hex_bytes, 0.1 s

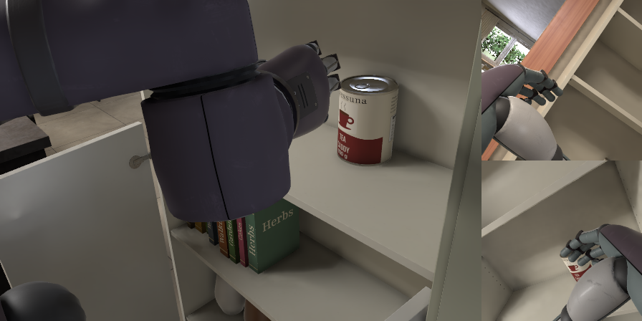R -4 160 474, -34 34 88, 90 -16 42, 114, tips 15 -24 137, 21 109 141, 4 109 141, -13 110 136, -28 111 118. L -477 151 825, 97 4 -23, -23 42 -88, 114, tips 15 24 137, 21 -109 141, 4 -109 141, -13 -110 136, -28 -111 118. Camera 753, -3 48 88, 100 7 0

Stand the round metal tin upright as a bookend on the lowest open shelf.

7E181884284375E767000800800800800800800800800800800800800800800800800800800800800800000800800800800800800800800800800800800800800800
